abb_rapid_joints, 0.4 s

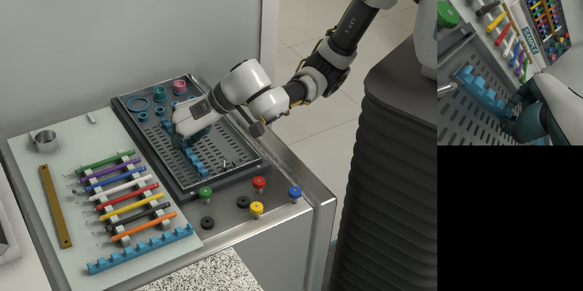R joints -1 20 117 -18 -82 18, 412 -414 25, -4 -41 -91, 93 -35 12, 5, tips 14 33 124, 16 61 125, 6 45 62, -10 43 56, -22 42 51. Torso joints 344. Base. Camera 1098 302 901, -56 -50 -67, -66 75 -1
MoveAbsJ [-0.5,20.0,116.6,-17.5,-81.5,18.4], vmax, fine, tool0;
g_MoveTo 5.3;
Set_thumb [14.4,32.6,123.9];
Set_index [15.7,61.2,125.3];
Set_middle [6.3,44.7,62.3];
Set_ring [-10.1,42.6,55.8];
Set_little [-22.0,41.8,50.9];
Set_torso [344.1];
Set_base [0.0,0.0,0.0];

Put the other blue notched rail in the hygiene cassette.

MoveAbsJ [1.4,21.5,119.6,-15.5,-85.9,17.0], vmax, fine, tool0;
g_MoveTo 8.2;
Set_thumb [14.4,30.6,123.9];
Set_index [14.7,63.3,125.3];
Set_middle [6.2,44.7,62.3];
Set_ring [-10.6,42.1,56.3];
Set_little [-21.6,41.8,50.9];
Set_base [0.0,0.1,0.0];
